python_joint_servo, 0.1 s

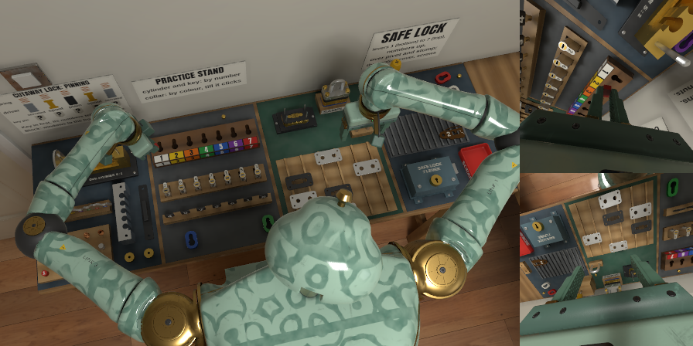R joints 111 55 -91 118 141 -118 103, 421 -240 248, 0 -1 -100, 0 100 -1, 84. L joints 98 52 -101 88 121 -78 -11, 553 277 118, 11 -24 -96, 92 40 1, 13. Torso joints 322. Base. Camera -12 98 1258, 35 -7 -93, -21 -98 0
right.servo_j([1.942, 0.959, -1.585, 2.052, 2.464, -2.064, 1.798])
right.gripper.move(0.084)
left.servo_j([1.709, 0.904, -1.761, 1.532, 2.107, -1.361, -0.195])
left.gripper.move(0.013)
torso.move(0.322)
base.move(0.000, 0.000, 0.000)

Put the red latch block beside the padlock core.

right.servo_j([1.942, 0.959, -1.585, 2.053, 2.464, -2.064, 1.799])
left.servo_j([1.721, 0.819, -1.775, 1.471, 2.166, -1.382, -0.331])
left.gripper.move(0.000)
